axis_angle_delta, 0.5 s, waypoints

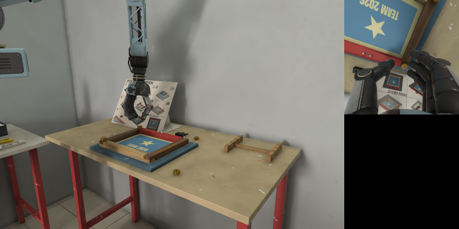R 624 193 123, -8 1 -100, -63 77 6, 34, tips 0 -29 176, 30 27 178, 0 28 179, -30 27 178. Camera 168 -948 433, 48 84 -25, 86 -50 -2

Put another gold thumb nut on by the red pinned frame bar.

position: 3.7 -3.9 0.6; rotation: 0.08 -0.15 0.99 35.9; gripper: 3.4; thumb: 0.0 0.0 0.0; index: 0.0 0.0 0.0; middle: 0.0 0.0 0.0; ring: 0.0 0.0 0.0
